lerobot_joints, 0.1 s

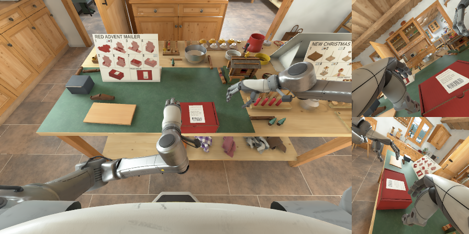R joints 61 84 -89 102 -33 29 106, 553 -287 946, 1 20 -98, 49 86 17, 59, tips 12 13 134, 25 88 136, 7 88 135, -11 89 131. L joints 24 17 -72 123 -43 -97 72, 492 -1 930, 56 0 -83, -83 -4 -56, 79, tips 11 -3 134, 25 -98 135, 7 -98 135, -11 -99 132. Torso joints 739. Base. Head 0 54. Camera 127 -3 1428, 58 0 -81, 0 -100 0
{"right_j1.pos": 61.2, "right_j2.pos": 84.2, "right_j3.pos": -89.0, "right_j4.pos": 102.1, "right_j5.pos": -32.6, "right_j6.pos": 29.2, "right_j7.pos": 106.4, "right_grip.pos": 57, "right_thumb_x.pos": 12.5, "right_thumb_y.pos": 13.3, "right_thumb_z.pos": 134.0, "right_index_x.pos": 25.0, "right_index_y.pos": 88.3, "right_index_z.pos": 135.6, "right_middle_x.pos": 6.7, "right_middle_y.pos": 88.3, "right_middle_z.pos": 134.9, "right_ring_x.pos": -11.2, "right_ring_y.pos": 89.0, "right_ring_z.pos": 131.3, "left_j1.pos": 24.5, "left_j2.pos": 16.9, "left_j3.pos": -71.7, "left_j4.pos": 123.3, "left_j5.pos": -42.6, "left_j6.pos": -97.2, "left_j7.pos": 71.9, "left_grip.pos": 76, "left_thumb_x.pos": 10.9, "left_thumb_y.pos": -3.3, "left_thumb_z.pos": 133.7, "left_index_x.pos": 24.6, "left_index_y.pos": -98.4, "left_index_z.pos": 135.4, "left_middle_x.pos": 6.7, "left_middle_y.pos": -98.3, "left_middle_z.pos": 135.3, "left_ring_x.pos": -11.3, "left_ring_y.pos": -98.7, "left_ring_z.pos": 131.7, "t1.pos": 739.4, "forward.pos": 0.0, "left.pos": 0.0, "turn_left.pos": 0.0, "pan.pos": 0.0, "tilt.pos": 54.4}

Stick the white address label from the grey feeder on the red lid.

{"right_j1.pos": 67.0, "right_j2.pos": 79.0, "right_j3.pos": -92.9, "right_j4.pos": 98.4, "right_j5.pos": -37.8, "right_j6.pos": 31.6, "right_j7.pos": 110.0, "right_grip.pos": 45, "right_thumb_x.pos": 14.0, "right_thumb_y.pos": 22.1, "right_thumb_z.pos": 134.0, "right_index_x.pos": 25.0, "right_index_y.pos": 81.2, "right_index_z.pos": 135.6, "right_middle_x.pos": 6.7, "right_middle_y.pos": 81.7, "right_middle_z.pos": 134.9, "right_ring_x.pos": -11.2, "right_ring_y.pos": 82.4, "right_ring_z.pos": 131.3, "left_j1.pos": 22.2, "left_j2.pos": 19.9, "left_j3.pos": -73.3, "left_j4.pos": 117.9, "left_j5.pos": -43.2, "left_j6.pos": -87.8, "left_j7.pos": 80.4, "left_grip.pos": 76, "left_thumb_x.pos": 10.4, "left_thumb_y.pos": -3.2, "left_thumb_z.pos": 133.3, "left_index_x.pos": 24.5, "left_index_y.pos": -97.8, "left_index_z.pos": 135.3, "left_middle_x.pos": 6.7, "left_middle_y.pos": -97.7, "left_middle_z.pos": 135.5, "left_ring_x.pos": -11.3, "left_ring_y.pos": -98.9, "left_ring_z.pos": 131.7, "t1.pos": 739.1, "forward.pos": 0.0, "left.pos": 0.0, "turn_left.pos": 0.0, "pan.pos": 0.0, "tilt.pos": 54.4}
